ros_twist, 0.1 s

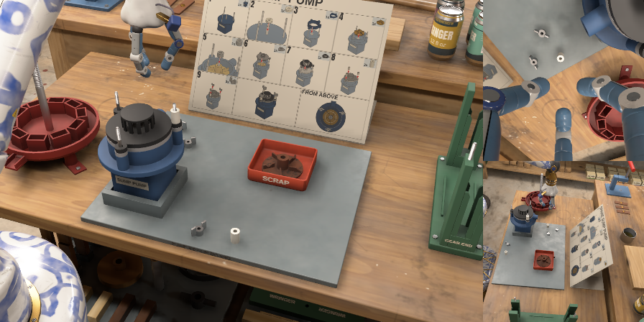R 613 7 1010, 0 0 -100, -48 88 0, 33, tips 0 -25 146, 21 12 146, -21 12 147. Base. Camera -247 -452 1530, 75 24 -62, 31 -95 1

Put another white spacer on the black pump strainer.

twist: {linear: {x: 0.033, y: 0.027, z: -0.226}, angular: {x: 0.00, y: 0.00, z: 0.00}}
gripper: {position: 0.033}
thumb: {thumb_x: 0.000, thumb_y: 0.000, thumb_z: 0.000}
index: {index_x: 0.000, index_y: 0.000, index_z: 0.000}
middle: {middle_x: 0.000, middle_y: 0.000, middle_z: 0.000}
cmd_vel: {linear: {x: 0.000, y: 0.000}, angular: {z: 0.00}}
